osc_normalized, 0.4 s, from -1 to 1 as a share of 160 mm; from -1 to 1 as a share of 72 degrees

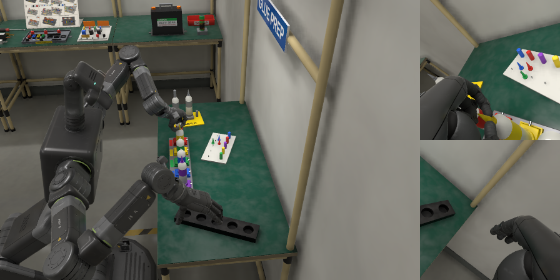R 448 -369 1023, 0 0 -100, 100 9 0, 96, tips 15 -12 123, 21 106 124, 4 106 125, -13 107 122, -28 104 102. L 413 292 890, 8 7 -99, -70 -71 -11, 0, tips 17 -36 104, 20 -55 107, 7 -45 63, -10 -43 56, -22 -42 51. Base. Camera 401 -1154 1898, 8 80 -60, 99 -10 0

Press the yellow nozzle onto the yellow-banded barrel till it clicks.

[0.009, 0.003, -0.003, 0.000, 0.000, 0.000, -1.00, 0.000, 0.000, 0.000, 0.000, 0.000, 0.000, 0.000, 0.000, 0.000, 0.000, 0.000, 0.000, 0.000, 0.000, 0.000, 0.006, 0.003, 0.066, 0.000, 0.000, 0.000, 1.00, 0.000, 0.000, 0.000, 0.000, 0.000, 0.000, 0.000, 0.000, 0.000, 0.000, 0.000, 0.000, 0.000, 0.000, 0.000, 0.000, 0.000, 0.000]
